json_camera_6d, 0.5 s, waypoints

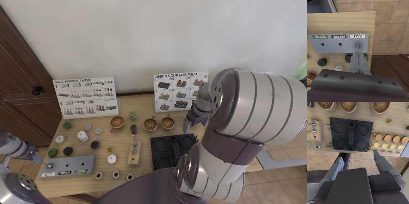R 193 116 611, 1 67 74, 92 -29 25, 94. L -588 292 661, -1 67 74, -99 -8 6, 5. Base. Head -22 48. Camera 1704, 0 -67 -74
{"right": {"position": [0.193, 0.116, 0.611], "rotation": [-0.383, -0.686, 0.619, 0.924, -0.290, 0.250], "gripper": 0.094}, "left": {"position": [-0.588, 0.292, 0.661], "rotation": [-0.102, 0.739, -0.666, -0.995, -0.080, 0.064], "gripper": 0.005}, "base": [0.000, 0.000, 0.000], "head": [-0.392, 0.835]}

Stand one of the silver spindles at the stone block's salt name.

{"right": {"position": [0.193, 0.116, 0.611], "rotation": [-0.383, -0.686, 0.619, 0.924, -0.290, 0.250], "gripper": 0.094}, "left": {"position": [-0.588, 0.296, 0.666], "rotation": [-0.102, 0.740, -0.665, -0.995, -0.080, 0.063], "gripper": 0.000}, "base": [0.000, 0.000, -0.001], "head": [-0.392, 0.835]}
